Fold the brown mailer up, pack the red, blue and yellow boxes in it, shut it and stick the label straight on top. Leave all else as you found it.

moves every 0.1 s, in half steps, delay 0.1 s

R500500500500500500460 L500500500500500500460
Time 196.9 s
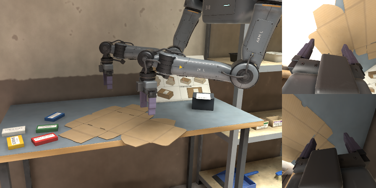C515 R454588603500600500469500595094e544542594 L508590505500600500469500595094e595545480

R519514486500508500460 L490504493500508500460
R549534463501522498460 L472508484499518502460
R569548448504530498500 L465510476497526501460
R573546446503530499460 L464510475497528501460
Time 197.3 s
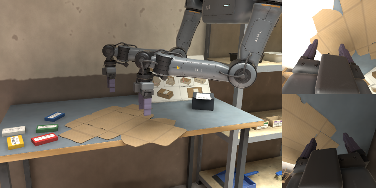C515 R461593598501600501480499598085e549544594 L504591503499600500478500598066e593545480

R572538447503530499460 L461510476499528502460
R574530444503530499460 L460512477497528501460
R578522442501530498460 L461512476496526502468
R581516441501530498463 L461510476496526502500
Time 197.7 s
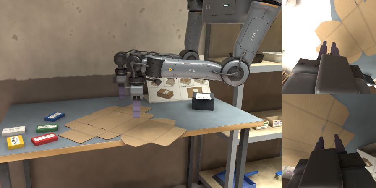C515 R478601586501600503503497600030e565546595 L496593498499600498500502600010e585543479

R581512441504530498500 L462510474497528501500
R581508441504532498500 L461510476497528501500
R581504441503532499500 L461510476497526501500
R582504440503530499500 L462510477497526501500
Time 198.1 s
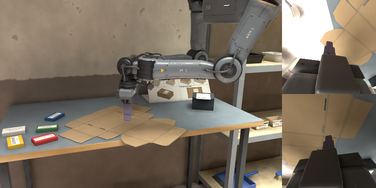C515 R496603572503600505527494596000e577546600 L487596492498600496521505598000e577540477

R582506440503530499500 L462510477497528501500
R581506441503532499500 L461510476497528501500
R571504449503528499500 L461510476497526501500
R555502462503520499500 L461510476497526501500
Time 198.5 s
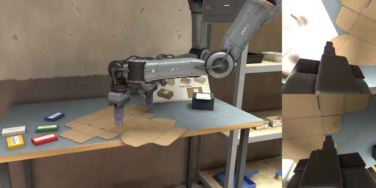C515 R514604559504600507549492587000e581545609 L479598487497600494541507591000e569536474

R531500475500512500500 L466510479497524501500
R511500491498506499500 L472506484497518501500
L485504490499510502500
L495502497500504500500
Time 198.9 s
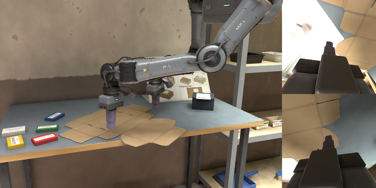C515 R520604555505600507556491582000e581544612 L472600483495600493555509583000e561530471

hold
hold
R498500499
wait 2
R498500499
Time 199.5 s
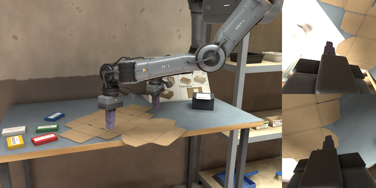C515 R520604555505600507556491582000e581544611 L471600483496600493556509583000e560530471

hold
hold
hold
B501501498
B502503493
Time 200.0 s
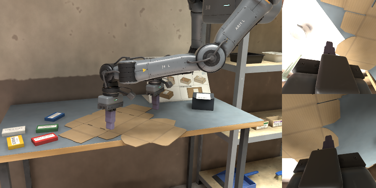C515 R520604555505600507556491582000e581544611 L471601483496600493556508583000e560530471

B504506487
B506509480
R499500497 B508512473
B511515467
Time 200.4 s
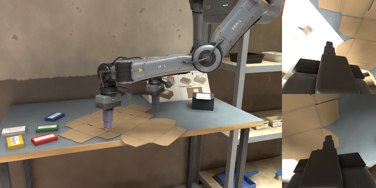C515 R520604555505600507560491580000e583544609 L468601485495600493560509580000e557530469

B513518461
B514521456
B516523450
B518525445
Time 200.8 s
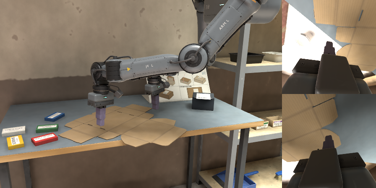C515 R520604555506600506570491571000e589544602 L459601493494600493569509572000e546530466

B520526440
B521528436
B523530432
B524532428
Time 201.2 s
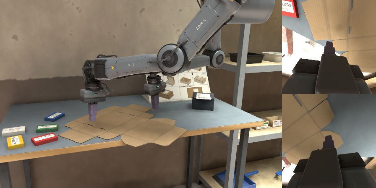C515 R520604556507600505582492557000e596544589 L449601507493600495582509557000e529530464

B525534425
B526534422
B527535420
B527536419
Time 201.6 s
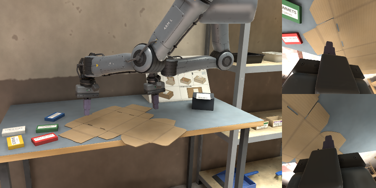C515 R520604557508600503593492536000e602544572 L439601526492600496593509536000e508530465

B528536418
B528536418
B528536418
B527536418
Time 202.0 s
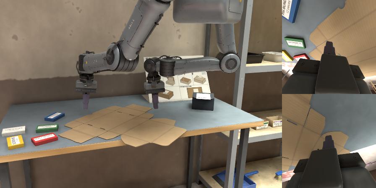C515 R520604559508600501599492511000e603544552 L434601549492600498599509511000e485530472

B527535420
B527535421
B526534423
B524532427
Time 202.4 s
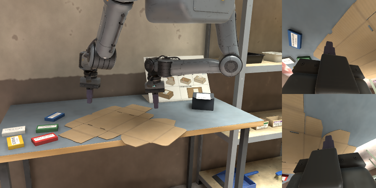C515 R521604560508600498599492486000e599544532 L435601571491600500599509487000e466530485

B523531430
B522530433
B521528438
B519526442
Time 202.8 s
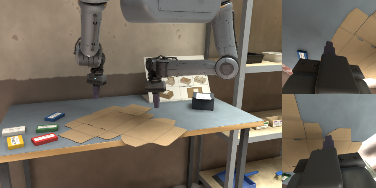C515 R522604560508600497593492466000e592544516 L440601590492600502594509466000e451530500

B517523447
B515521452
B514519458
B512517464
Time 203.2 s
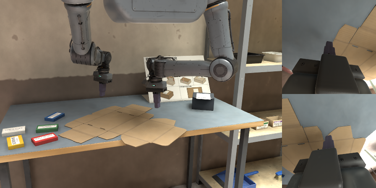C515 R523604561507600496587491451000e585544506 L447601603492600504587509451000e443530513

B509514470
B507511477
B505508483
B503504489
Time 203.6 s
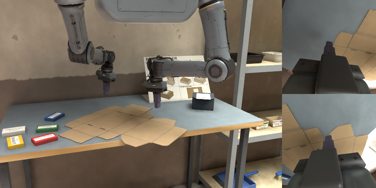C515 R523604561507600495582491444000e580544500 L451601610493600504582508444000e439530521

hold
hold
hold
hold
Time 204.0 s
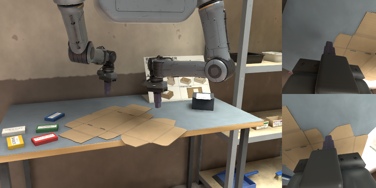C515 R523604561507600495582491443000e579544499 L452601611493600504582508443000e439530522

hold
hold
R491528503 L500536490
R483558508 L500574483
R482570505500498500500 L499588480500498500500
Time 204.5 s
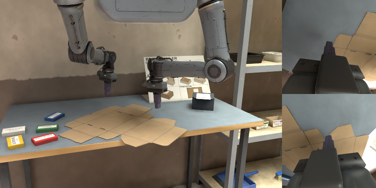C515 R523607562507600495582491443000e577544499 L452603610493600505582508443000e438530522

R488564507 L503578488
R497538505 L506546495
hold
L500506500
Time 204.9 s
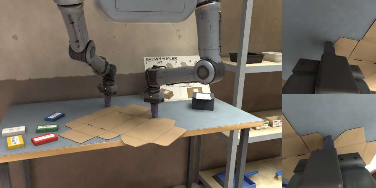C515 R520619562507600495582491443000e568546497 L452619607493600504582508444000e439528524

hold
hold
R498506503 L504506498
R496504507 L507504497
R494502508 L511502495
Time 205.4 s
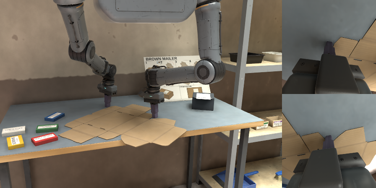C515 R520619562507600495582491443000e568546497 L452619607493600505582509444000e439529524

R492502512 L512502493
R493500517502494501500 L500500493500496500500
R495500525502488501500 L488500492500490500500
R493500539502480501500 L473500486500480500500
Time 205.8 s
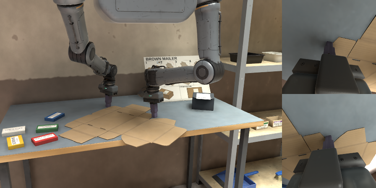C515 R519619564508600495584490446000e568546499 L453619606492600505584509446000e439530523

R492500550502474501500 L462500481500474500500
R487502561503470502500 L456500472498470499500
R481502557502466501500 L451500462498466499500
R473502557503464502500 L449502451500464500500
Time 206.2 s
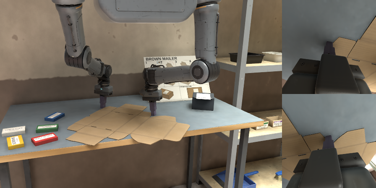C515 R518619573509599495593490464000e565547504 L445619601492600503593508464000e436534517

R463502555504464505500 L445500446499462502500
R456502536502464504500 L449502436499464502500
R457500524502464501500 L455502431500466500500
R450502520502466501500 L456502426498468499500
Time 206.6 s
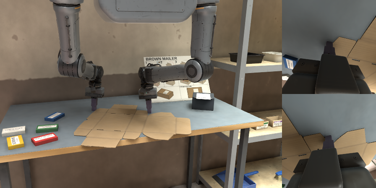C515 R512619582510600499599490491000e561547512 L435619589491600502599509491000e433540503

R448502513501468503500 L457502425498470499500
R447502507501468503500 L462502424500470500500
R443502505501470503500 L463500422499468502500
R438502502499468504500 L466502422499468502500
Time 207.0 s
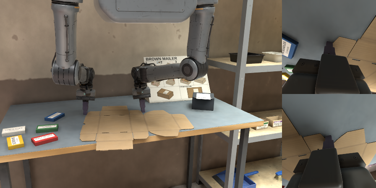C515 R503619585510599501598490514000e557546518 L426619573492600500599508514000e432545486

R436502502499468504500 L467502420500468500500
R441500501499466502500 L477502419498468499500
R437500501499464502500 L481502417497466501500
R435502499501464503500 L486502418497466501500
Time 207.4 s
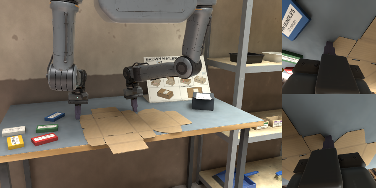C515 R492619587509599503592490538000e551545523 L420619556492600497592508538000e433547470

R436502498501464503500 L492502415500464500500
R440502493499464502500 L504502416500464500500
R437502489499462502500 L508502414498464499500
R442502485498462503500 L516502419498464499500
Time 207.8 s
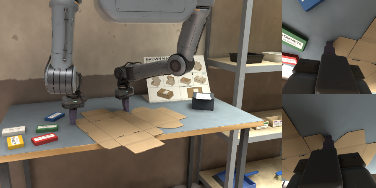C515 R480619587508599506578490561000e545543528 L419618538493600495578509562000e437545455

R449502480499464502500 L523502419498464499500
R452502475499466502500 L528502420500466500500
R453502470499466502500 L531502422500466500500
R455502467499466502500 L537502424498468499500
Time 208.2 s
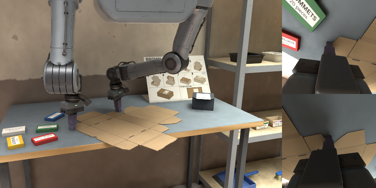C515 R469619584506600508559490580000e539541531 L424618520494600494559508580000e442541440

R456502465499468502500 L539502428498468499500
R460502463497470501500 L539502435498470499500
R465502466497472501500 L535502444500474500500
R473502472499478502500 L529502461500480500500
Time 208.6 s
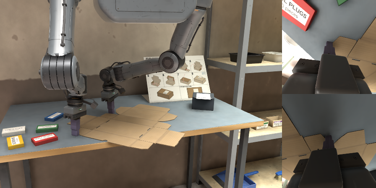C515 R461619578504600509539490592000e536540531 L431618505496600492538509592000e445534427

R480500479499486502500 L522500471498486499500
R490496490497492501500 L513496480498492499500
R499486502 L502486489
R503458509 L496460495
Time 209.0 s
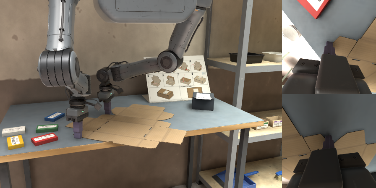C515 R457618575503600508530491595000e533540531 L435618499497600491530509595000e447531422

R504440508 L498440496
R501458503 L499458497
R500486500 L498486499
hold
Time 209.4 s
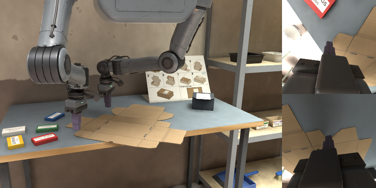C515 R457609576503600508530491595000e535540530 L434609499497600492530509595000e442528418

hold
hold
hold
hold
R501500498
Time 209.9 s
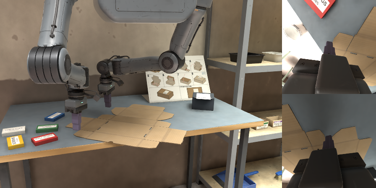C515 R458609576503600508530491595000e535540530 L435609499497600491530509595000e442528418

hold
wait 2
B499500500
B490498501
B476495503
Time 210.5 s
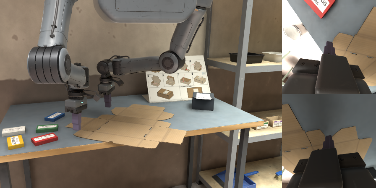C515 R458608576503600508530491595000e535540530 L435609499497600491530509595000e442528418

R504504491 B462493504
B455492504
B457493504
B467494503
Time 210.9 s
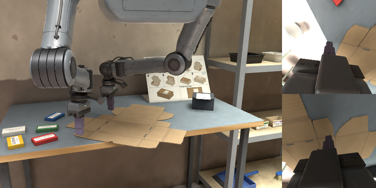C515 R464609562503600508529491595000e542540517 L441609484497600491529509595000e449528404

B483497502
hold
hold
hold
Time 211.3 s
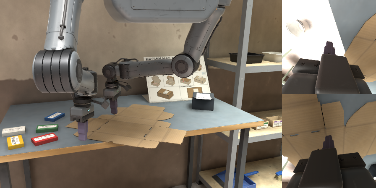C515 R468609553503600508528491596000e546541509 L446609475497600491528509595000e454528395

hold
hold
hold
R521500495500516500500 L498500528500516500500
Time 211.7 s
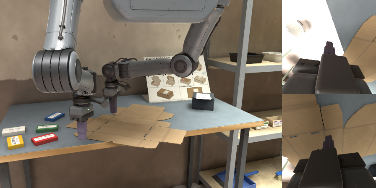C515 R467609554503600508528491596000e546540509 L445609476497600491528509595000e454528396

R545500487499530502500 L499500555501530498500
R555502487499534502500 L498500567501536498500
R553502485499536502500 L501500566501536498500
R551502486499536502500 L498500564501536498500
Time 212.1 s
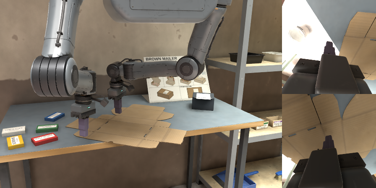C515 R475609551503600507545492589000e552543505 L445609486496600493546508589000e450533403

R551502486498534499500 L498500564501534498500
R552502487498534499500 L501502563501534498500
R552500487500536500500 L499500565501536498500
R552500484500536500500 L498500564501536498500
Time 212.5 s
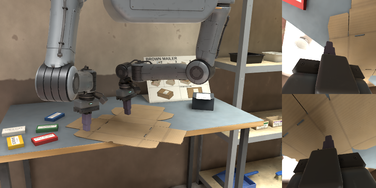C515 R486609548504600505567493574000e561546499 L445609500495600494568507573000e448539414

R552502484500534500500 L498500564503534499500
R551502486498534499500 L498500564503534499500
R551502486498534499500 L498500564500536500500
R551502486500534500500 L498500564500536500500
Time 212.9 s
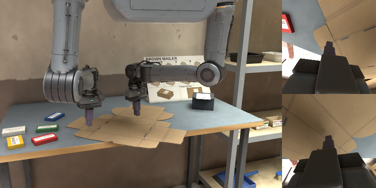C515 R498609545505600503585494552000e570547493 L445609514495600497585506552000e448544426

R551500486500536500500 L501502563502534501500
R551502486500536500500 L499502562502534501500
R551502486500534500500 L498500564500536500500
R552500487499534497500 L499500565500536500500
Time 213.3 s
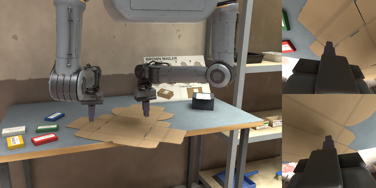C515 R509609542506600502596494527000e578546487 L444609528493600499596507526000e447546439

R551500486499534497500 L499500565500534500500
R551502486498534499500 L498500564502534501500
R552502484500536500500 L499500562502536501500
R552502484501536498500 L497500561501536503500
